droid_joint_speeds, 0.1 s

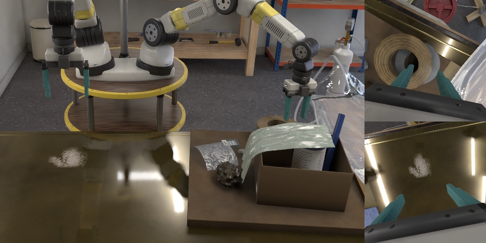R joints -3 30 -6 79 -6 71 0, 657 -200 285, 0 0 -100, 0 100 0, 110. L joints 39 47 -8 62 -1 64 -36, 566 619 135, 0 0 -100, -14 99 0, 60. Camera 2130 -46 949, -88 13 -46, 13 99 4

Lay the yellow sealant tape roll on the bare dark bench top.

[0.00, 0.00, 0.00, 0.00, 0.00, 0.00, 0.00, 0.00, 0.01, 0.07, 0.00, 0.10, 0.00, -0.17, 0.00, 0.45]
